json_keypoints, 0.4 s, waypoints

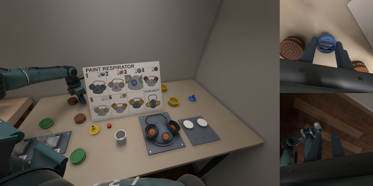R 291 -402 1004, -1 -2 -100, -24 -97 2, 19. L 438 578 876, 1 0 -100, -31 -95 0, 39. Base. Head 23 38. Camera 109 33 1350, 72 31 -62, 39 -92 0
{"right": {"points": [291.9, -399.8, 1123.5, 295.2, -382.9, 1003.2, 285.8, -420.7, 1003.9]}, "left": {"points": [436.5, 578.6, 995.8, 429.1, 550.6, 875.7, 447.1, 606.4, 875.9]}, "base": [0.0, 0.0, 0.000], "head": [0.401, 0.672]}

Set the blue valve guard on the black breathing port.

{"right": {"points": [291.6, -399.7, 1123.7, 295.0, -382.8, 1003.3, 285.6, -420.6, 1004.1]}, "left": {"points": [359.6, 545.2, 1024.0, 364.2, 541.9, 903.7, 372.9, 559.8, 905.2]}, "base": [-0.1, -0.1, 0.000]}
